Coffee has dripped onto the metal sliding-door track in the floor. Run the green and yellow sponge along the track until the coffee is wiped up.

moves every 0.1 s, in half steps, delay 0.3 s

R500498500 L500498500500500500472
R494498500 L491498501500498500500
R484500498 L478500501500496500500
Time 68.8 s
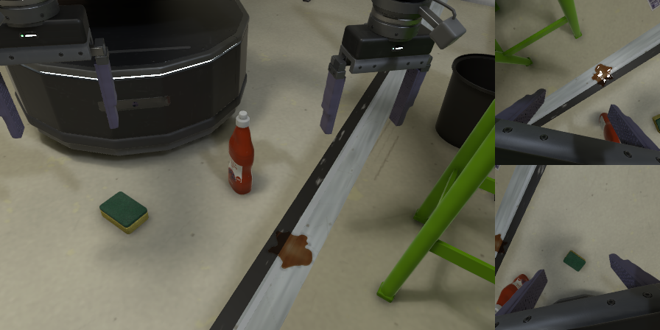C543 R440582350500600500403500476110e413452401 L547588368500600500403500476110e523462425

R468500493 L455504501498492499500
R453498488 L429508503498488499500
R443498487 L409510504498484499500
R439498485 L399512503498482499500
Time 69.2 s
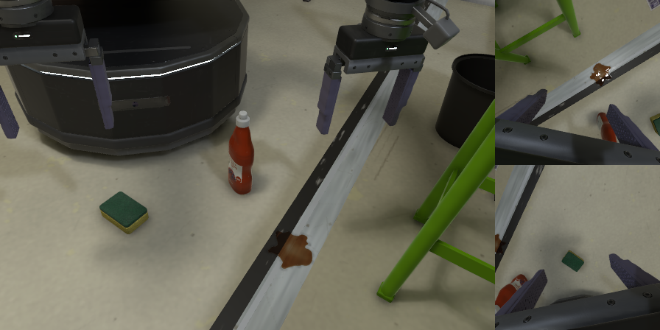C543 R438582350500600500403500476110e412452401 L544588368500600500404500474101e522462425

R439498485 L395514504498482499500
R441500488 L394514505498482499500
R451500489 L394518505498482499500
R467498493 L395522504498482499500
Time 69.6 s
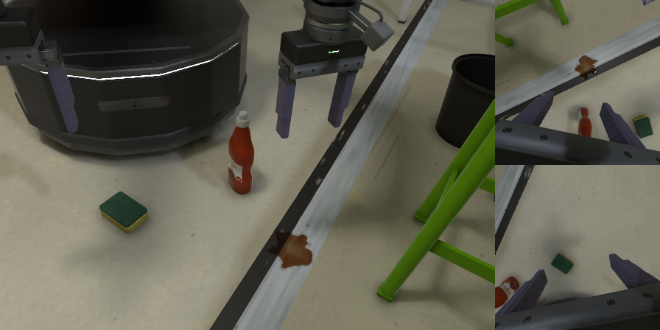C543 R426581346500600500403500476110e405450399 L524591368501600498408500462082e513458422

R482498496 L397526504496480499500
L397530504496480499500
R498498499 L399534505498482499500
L401536505498482499500
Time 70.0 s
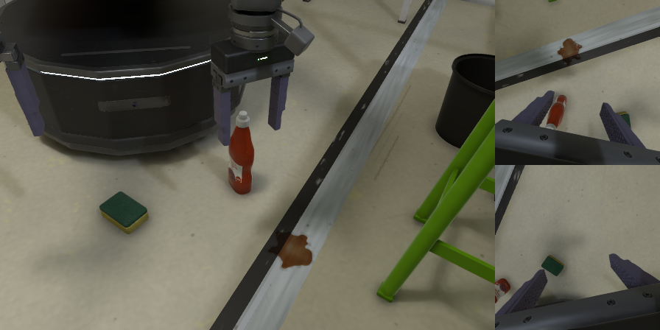C543 R417582345500600500403500476110e399450398 L501596369502600497414500449082e499456417

L401538504498482499500
L401542504498482499500
L406548503498482499500
L408550504498480499500
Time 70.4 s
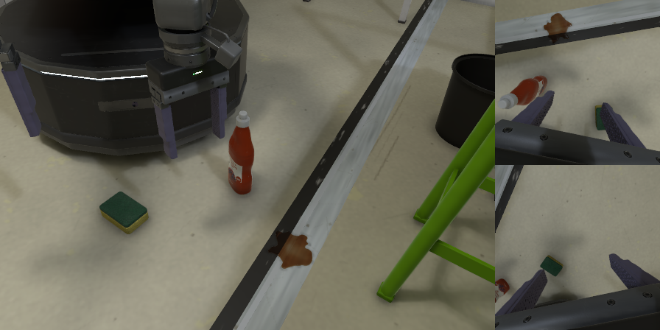C543 R416581344500600500403500476110e399450398 L478604370504600496422500437082e480460412

L410556502496480499500
L415562502496482499500
L427566502498484499500
L445570500498488499500
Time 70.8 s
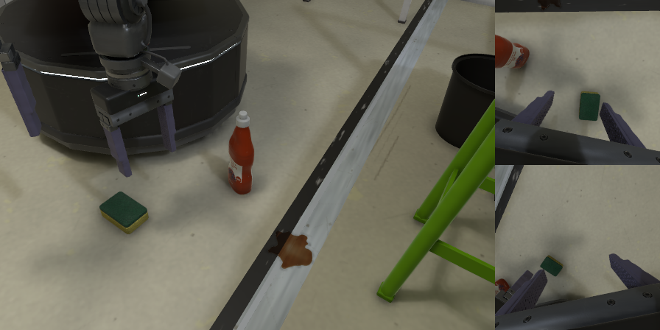C543 R416581344500600500403500476110e399450398 L457615371506600496433501426082e461469409

L466562499498492499500
L485544499
L498522499
hold
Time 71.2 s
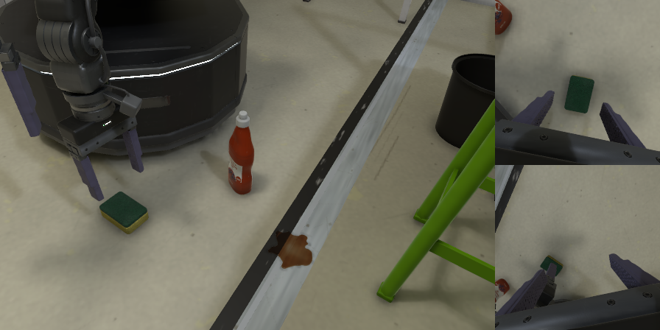C543 R416582344500600500403500476110e399450398 L443630371508600495441501419082e445484409

hold
hold
hold
hold
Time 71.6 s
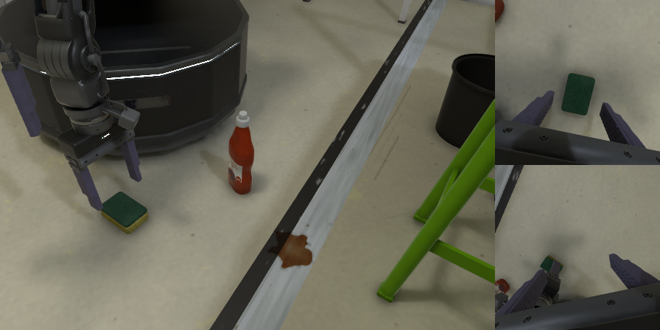C543 R416582344500600500403500476110e399450398 L442635371508600495442500419082e443490409

hold
hold
L503506499
L503516499
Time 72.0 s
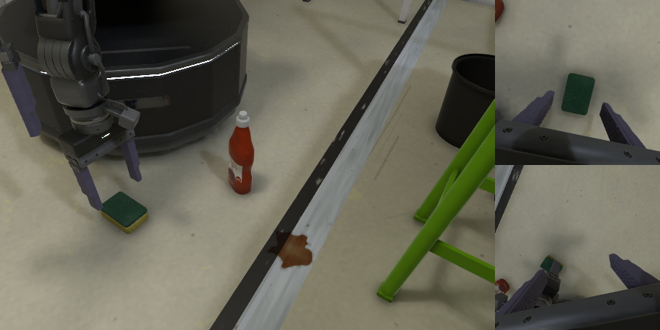C543 R416582344500600500403500476110e399450398 L442635371508600495442500419082e444490409

L503530499
L503540497
L505544498
L503542497
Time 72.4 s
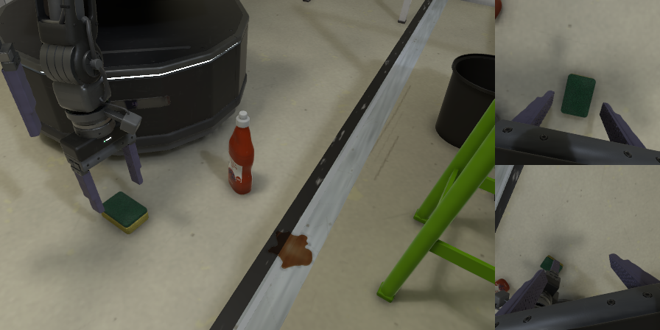C543 R416582344500600500403500476110e399450398 L443638370508600495442500419082e444492408

L503532499
L503520499
L501510498
hold
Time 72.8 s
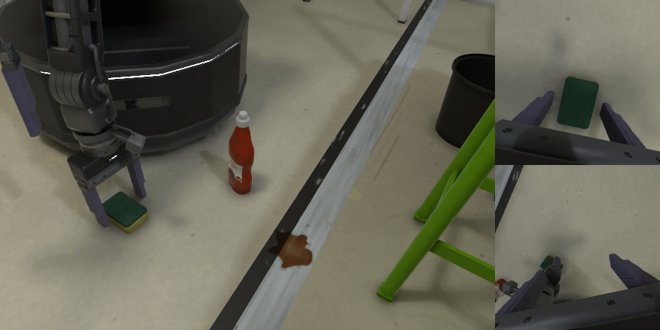C543 R416582344500600500403500476110e399450398 L443647370508600495442501419082e444501407

hold
hold
L500498500500498500460
L500498500500498500460
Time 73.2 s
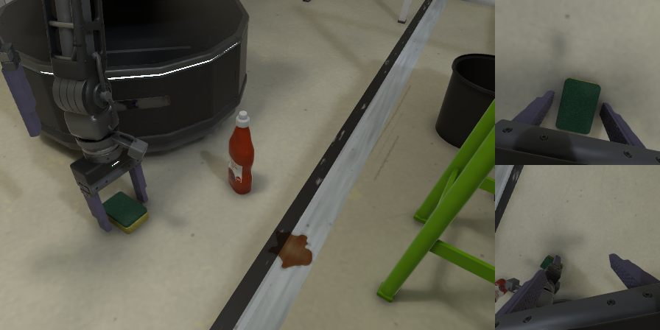C543 R416582344500600500403500476110e399450398 L444649370508600495442500419082e444504407

L500498500500500500460
hold
hold
L500498500499500502461
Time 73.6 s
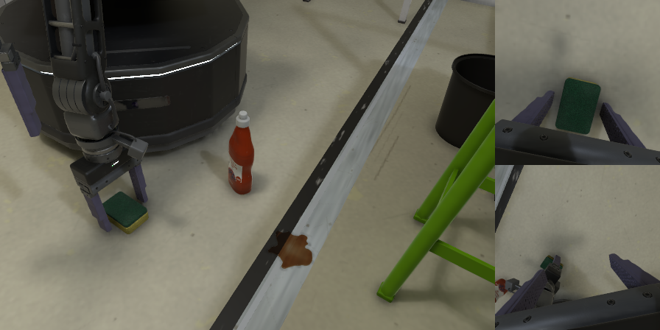C543 R416582344500600500403500476110e399450398 L444649370508600495443500418082e444504407

hold
hold
hold
hold
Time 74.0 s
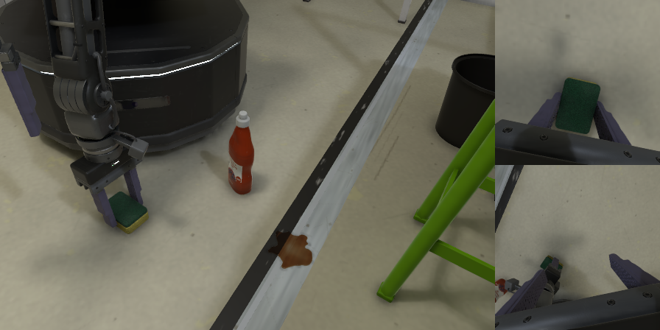C543 R416582344500600500403500476110e399450398 L444649370507600495442500418052e445504406

hold
hold
hold
hold
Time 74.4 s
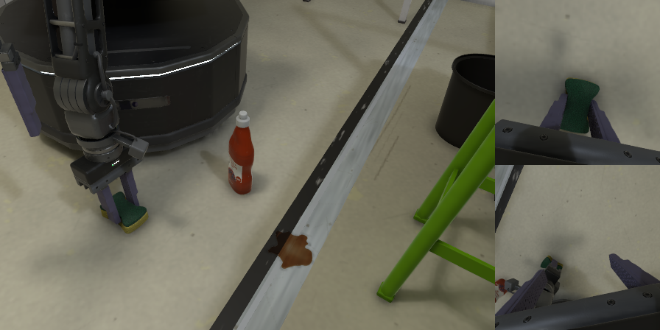C543 R416582344500600500403500476110e399450398 L444649370507600495442500418037e445503406

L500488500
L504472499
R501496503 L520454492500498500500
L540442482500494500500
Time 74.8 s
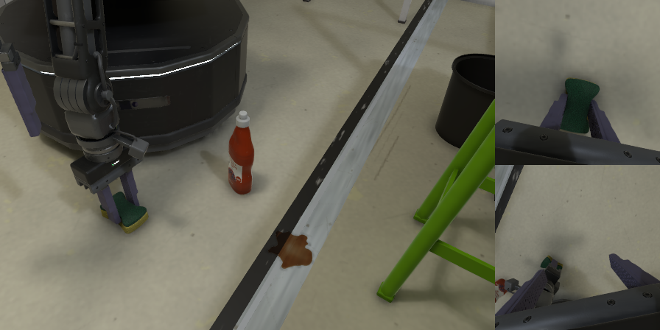C543 R416582344500600500403500476110e399450398 L444649370507600495442500418036e445503406

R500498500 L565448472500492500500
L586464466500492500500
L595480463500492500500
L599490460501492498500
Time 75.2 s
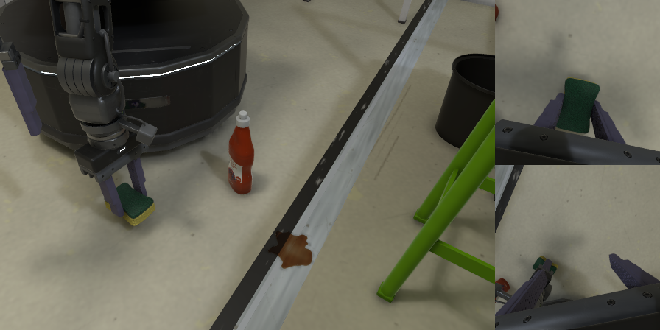C543 R416581344500600500403500476110e399450398 L450639367507600495445500417048e448495405

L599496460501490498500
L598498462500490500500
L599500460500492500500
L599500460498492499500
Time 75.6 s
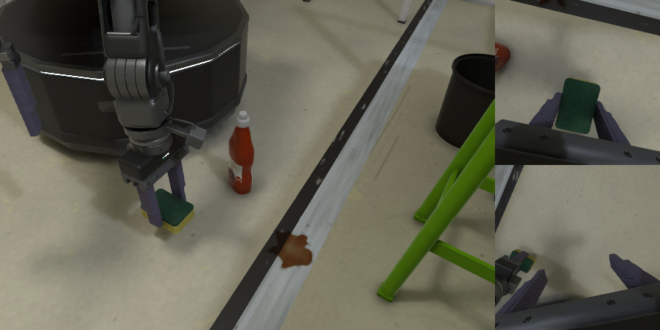C543 R416581344500600500403500476110e399450398 L471635359508600496450500413055e462491401

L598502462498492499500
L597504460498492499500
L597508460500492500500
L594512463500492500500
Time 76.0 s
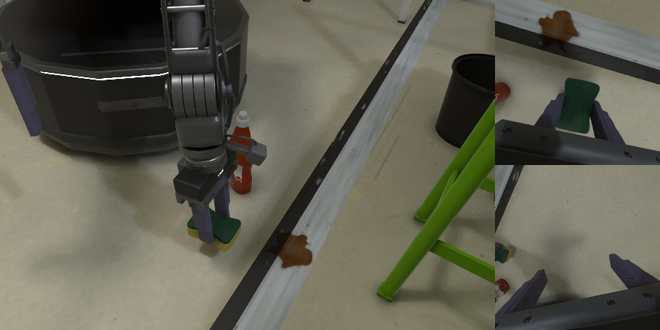C543 R416581344500600500403500476110e399450398 L493635350508600496456500410041e477495398

L586522466498492499500
L569530471498494499500
L542532483
L517526493
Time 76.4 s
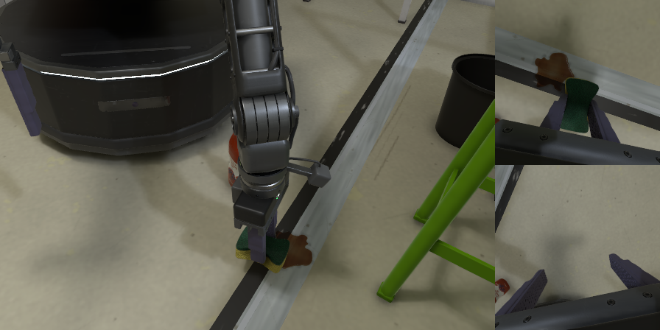C543 R416581344500600500403500476110e399450398 L514638342508600497462501408036e491505398

L503514497
hold
hold
hold
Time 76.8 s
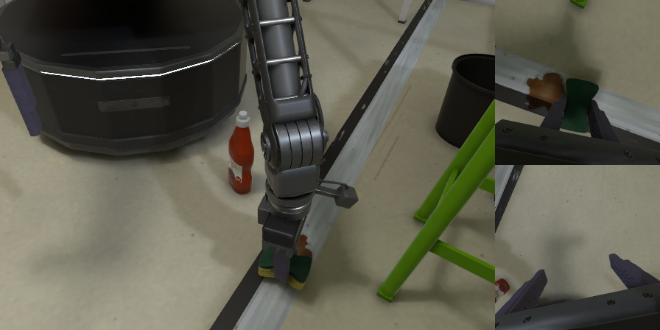C543 R416581344500600500403500476110e399450398 L522644339508600497463500407036e497519401

hold
L504506506
L508514513
L512520521
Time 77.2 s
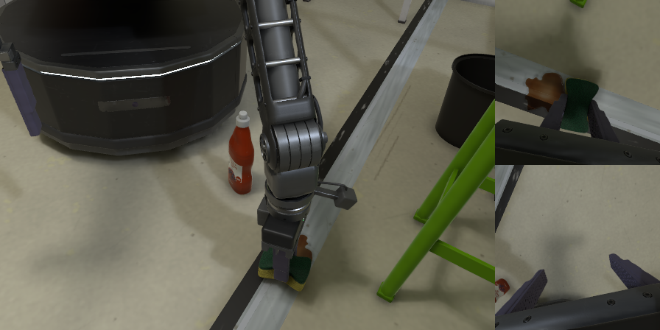C543 R416581344500600500403500476110e399450398 L522645339508600497463500407036e497520401

L515522529
L522516541
L528506552
L533504558
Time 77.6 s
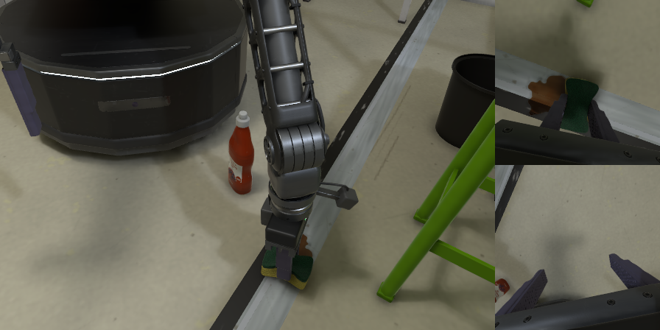C543 R416581344500600500403500476110e399450398 L524648342508600497463500407036e498521401

L532502560
L529502561
L529502561
L525502562
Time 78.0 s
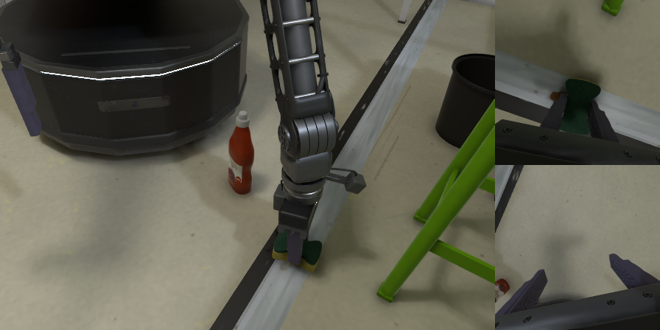C543 R416581344500600500403500476110e399450398 L530649352508600496463499407037e502515401

L517500561
L508500549
L501502534
L493502514
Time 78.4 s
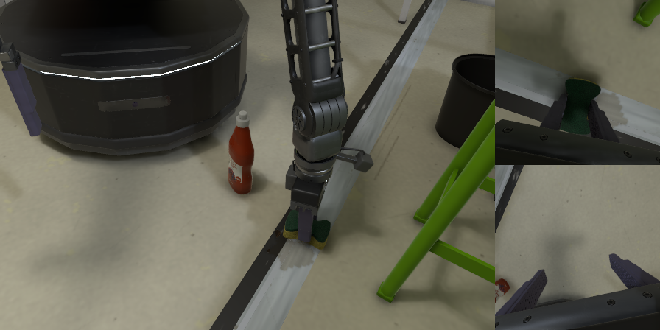C543 R416581344500600500403500476110e399450398 L535649365508600496463499407037e508508403

L484502498
L470502483
L460500469
L460500458
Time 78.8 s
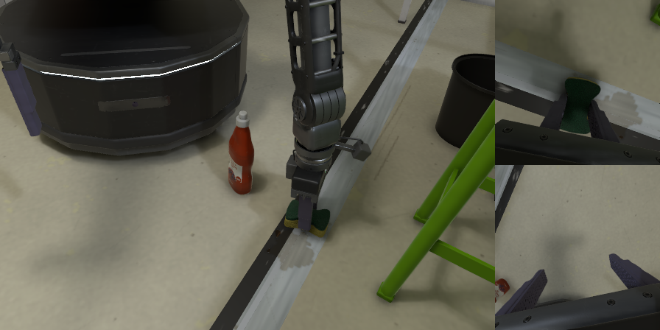C543 R416581344500600500403500476110e399450398 L535649370509600496463500407037e511505404

L462500451
L465500450
L465500448
L468500446
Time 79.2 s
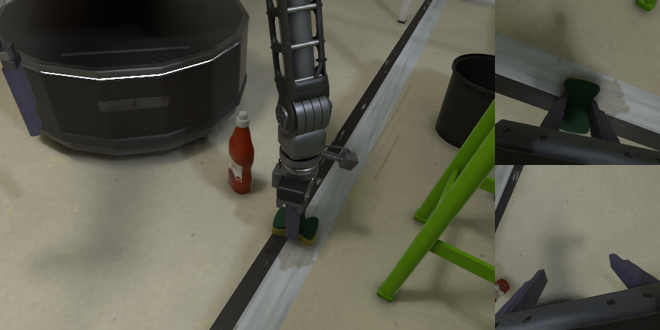C543 R416581344500600500403500476110e399450398 L528650363509600497464500407037e504507401

L468500446
L470502447
L470502451
L475500462
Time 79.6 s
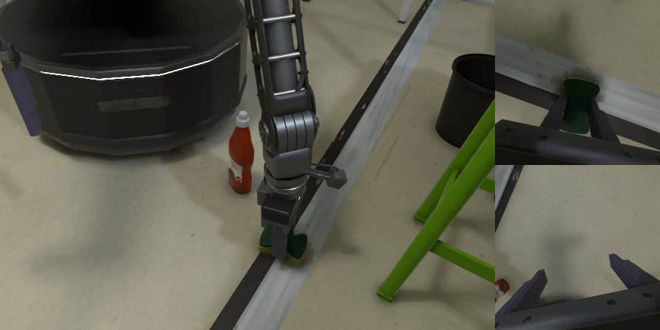C543 R416581344500600500403500476110e399450398 L521649352509600497463501407037e498512400

L481500474
L490500486
hold
hold
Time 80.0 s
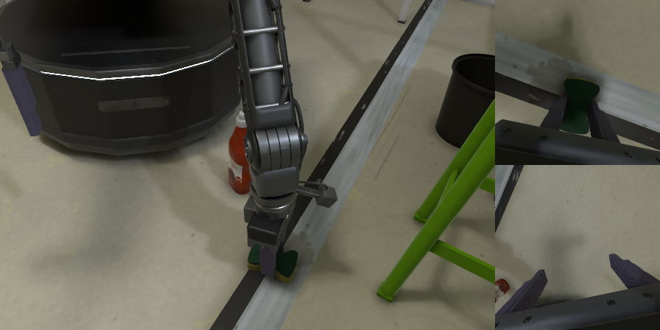C543 R416581344500600500403500476110e399450398 L516650343509600497463501407037e494519400

hold
L496488499
L492474499
L476454507500502500500
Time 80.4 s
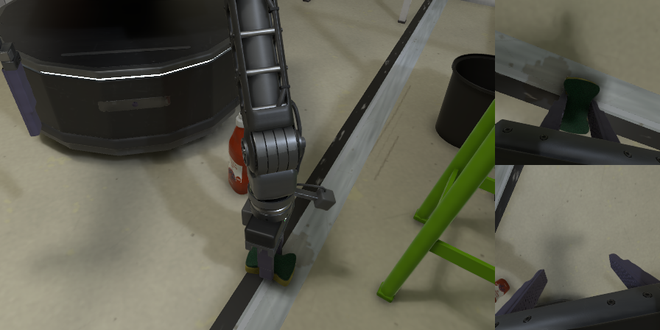C543 R416581344500600500403500476110e399450398 L516650342509600497463501407037e493520400

L456442516500504500500
L432448525500508500500
L414464534500510500500
L405476537500508500500
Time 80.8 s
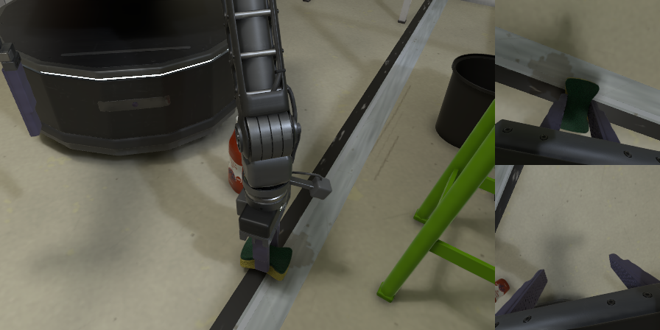C543 R416581344500600500403500476110e399450398 L512643343509600497462500407036e492513399

L402486538502508501500
L403492540502510501500
L401494540500510500500
L400496537500508500500
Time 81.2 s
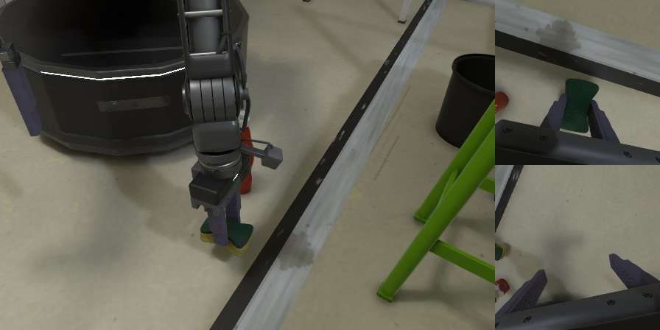C543 R416581344500600500403500476110e399450398 L493635351508600495457500410036e480497398

L402498538502508501500
L404502538502508501500
L409506536502508501500
L424510531500508500500
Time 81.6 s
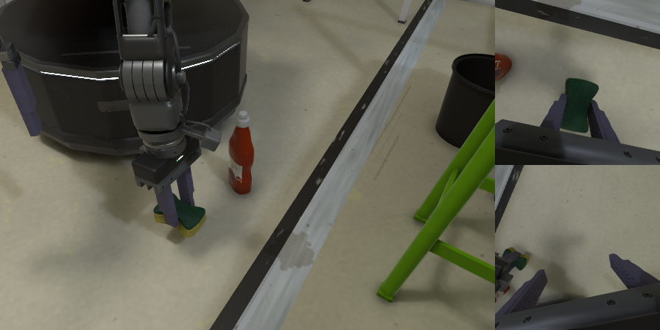C543 R416581344500600500403500476110e399450398 L471635359508600495450500413036e465492400

L438516525500506500500
L451520519499504502500
L461526516499504502500
L469534510500504500500
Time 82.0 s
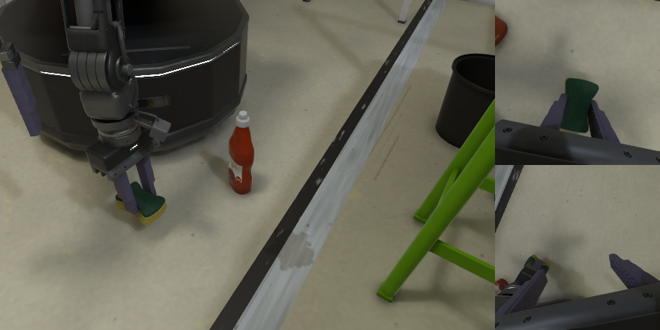C543 R416581344500600500403500476110e399450398 L453637366508600496445501416036e451492404

L478540509500504500500
L487536506
L495528502
L500514500
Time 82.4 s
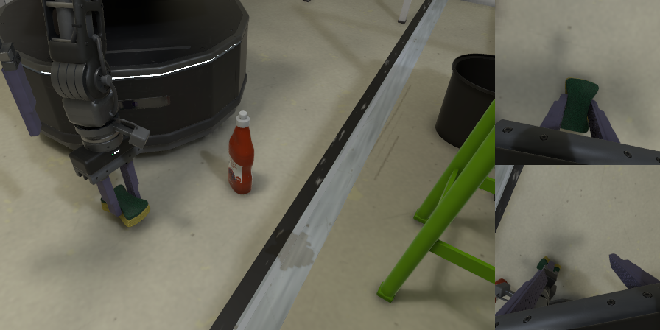C543 R416581344500600500403500476110e399450398 L445644369508600496443501418036e445497407

hold
L500500500
hold
hold
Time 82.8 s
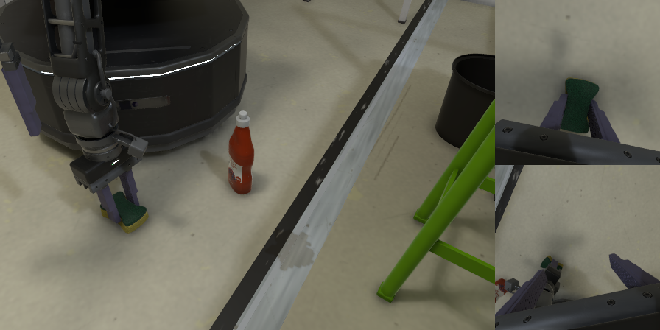C543 R416581344500600500403500476110e399450398 L444648370507600495442500418036e444503407

hold
L500500500500500500537
hold
hold
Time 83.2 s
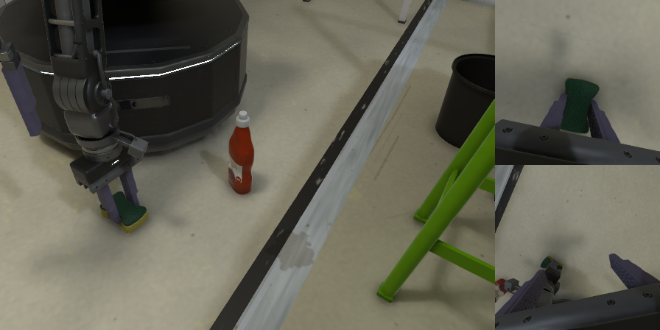C543 R416581344500600500403500476110e399450398 L444649370507600495442500418036e444503407

hold
hold
L500498500
hold
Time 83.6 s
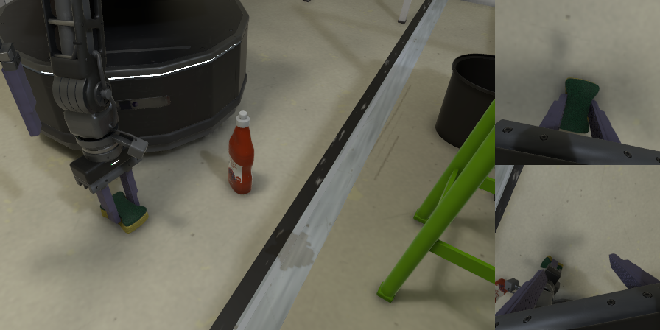C543 R416581344500600500403500476110e399450398 L444649370507600495442501418044e444503407

hold
hold
hold
L500494500
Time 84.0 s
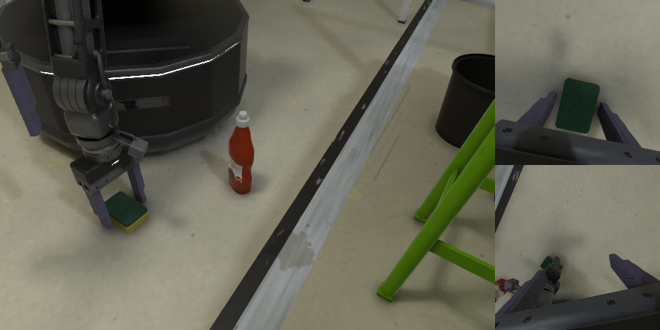C543 R416581344500600500403500476110e399450398 L444649370507600495442500418073e444503407

L499484502
L497466501
L497446501
L497430501e504432508
